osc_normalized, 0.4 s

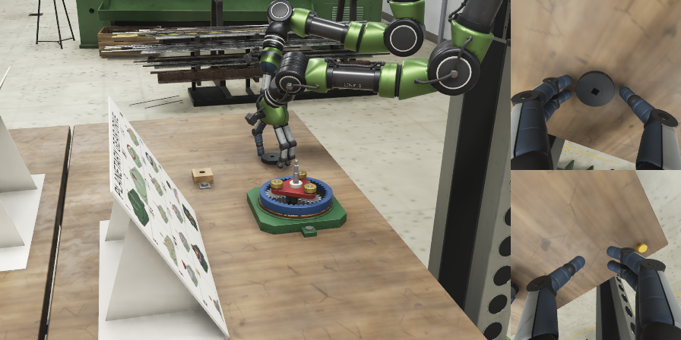R 368 -354 73, 0 1 -100, -67 -74 -1, 31, tips 0 -25 145, 12 24 147, -12 24 146. L 465 -99 18, 0 0 -100, 32 -95 0, 70, tips 0 44 146, 12 -42 147, -12 -44 146. Base. Camera 1010 1247 622, -32 -86 -41, -94 35 0

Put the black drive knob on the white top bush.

[-0.283, -0.287, -0.050, 0.004, 0.001, -0.233, 0.50, 0.000, 0.000, 0.000, 0.000, 0.000, 0.000, 0.000, 0.000, 0.000, 0.000, 0.000, 0.000, 0.000, 0.000, 0.000, -0.11, 0.000, 0.000, 0.000, 0.000, 0.000, 0.000, 0.000, 0.000, 0.000, 0.000, 0.000, 0.000]
